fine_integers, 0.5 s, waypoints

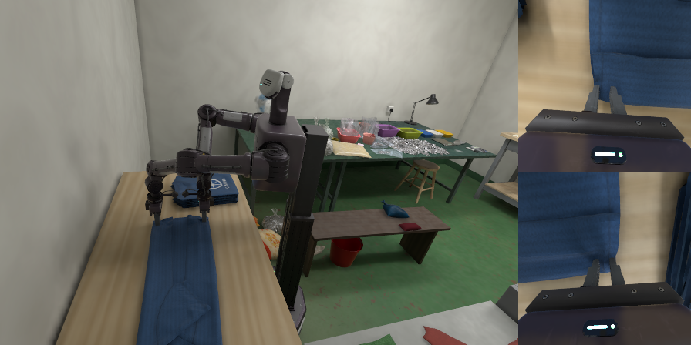R 358 -13 16, 0 -1 -100, 20 -98 1, 18. L 571 32 17, 0 -1 -100, -21 98 -1, 19. Base. Camera 189 1053 852, -7 -88 -46, -100 3 9
35798,-1260,1631,31183,3180,38,1807,57118,3243,1680,-3248,31224,-119,1882,0,0,0

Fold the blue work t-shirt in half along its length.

35560,-656,1376,31216,3268,-11,572,56956,3981,1391,-3251,31200,29,856,5,-4,5
